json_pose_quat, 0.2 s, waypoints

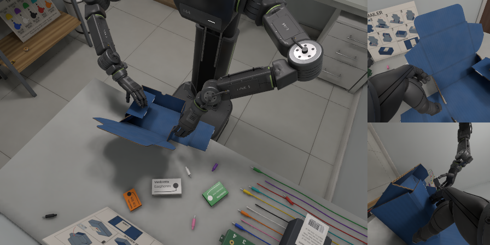R 496 -81 874, 38 30 -88, -11 95 28, 79, tips 12 -6 104, 17 88 105, 4 84 105, -11 85 102, -23 85 87. L 510 140 917, -12 -43 -89, -98 -9 18, 57, tips 13 -6 104, 17 -75 105, 4 -76 105, -10 -76 102, -23 -78 91. Base. Camera 921 375 1740, -44 -23 -86, -51 86 3
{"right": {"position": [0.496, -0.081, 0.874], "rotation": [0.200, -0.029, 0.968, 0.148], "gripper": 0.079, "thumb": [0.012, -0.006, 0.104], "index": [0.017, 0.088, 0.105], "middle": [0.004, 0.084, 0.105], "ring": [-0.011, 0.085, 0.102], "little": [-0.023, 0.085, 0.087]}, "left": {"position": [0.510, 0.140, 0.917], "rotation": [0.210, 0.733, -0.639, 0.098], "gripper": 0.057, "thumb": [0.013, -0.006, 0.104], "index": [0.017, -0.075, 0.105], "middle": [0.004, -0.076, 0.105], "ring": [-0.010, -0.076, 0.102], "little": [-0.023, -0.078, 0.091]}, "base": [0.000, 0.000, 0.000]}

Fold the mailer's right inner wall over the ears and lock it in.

{"right": {"position": [0.500, -0.086, 0.855], "rotation": [0.196, -0.030, 0.973, 0.116], "gripper": 0.063, "index": [0.019, 0.053, 0.105], "middle": [0.006, 0.069, 0.105], "ring": [-0.011, 0.084, 0.102], "little": [-0.024, 0.085, 0.088]}, "left": {"position": [0.525, 0.167, 0.906], "rotation": [0.295, 0.734, -0.595, 0.146], "gripper": 0.048, "thumb": [0.013, -0.011, 0.104], "index": [0.017, -0.070, 0.105], "middle": [0.004, -0.071, 0.105], "ring": [-0.010, -0.071, 0.102], "little": [-0.023, -0.073, 0.092]}}
